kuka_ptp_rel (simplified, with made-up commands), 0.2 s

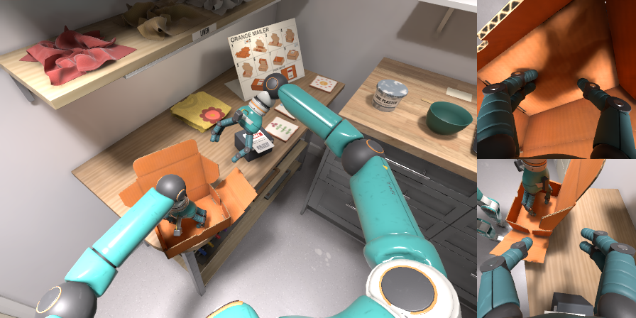R joints 73 58 -40 62 114 -87 0, 585 -235 1006, 3 69 -73, 95 21 23, 75, tips 0 -47 146, 12 45 147, -12 45 147. L joints 79 17 -60 71 62 -86 -58, 516 -48 820, 10 -8 -99, 54 84 -2, 64, tips 0 42 146, 12 -36 146, -12 -41 147. Torso joints 467. Base. Camera 105 20 1582, 55 -35 -76, -52 -86 2

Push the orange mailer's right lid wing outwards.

R: PTP_REL {A1 1.28, A2 -2.55, A3 -1.59, A4 0.12, A5 -1.67, A6 0.09, A7 3.14}
R: GRIP(75.7)
L: PTP_REL {A1 0.02, A2 -0.03, A3 -0.01, A4 -0.06, A5 0.00, A6 0.00, A7 -0.01}
L: GRIP(77.7)
L: SET_index({index_x 0.0, index_y -2.3, index_z 0.0})
